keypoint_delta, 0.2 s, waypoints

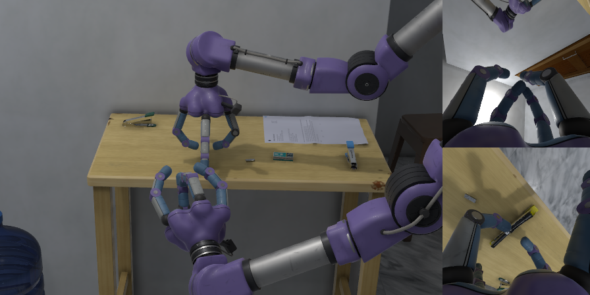R -24 804 1779, 0 100 0, -100 0 0, 35, tips 0 -28 163, 146 0 157, 0 27 163, -146 0 157. L -63 669 1360, -26 -47 84, -16 88 44, 0, tips 0 25 179, 32 0 179, 0 13 156, -32 0 179. Camera 853, 1 41 91, 100 -2 0

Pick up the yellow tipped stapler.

R499505506491500500510500500t500505497i496500503m500491495r504500503 L500500500499504503501496499i500500500m500500500r500500500
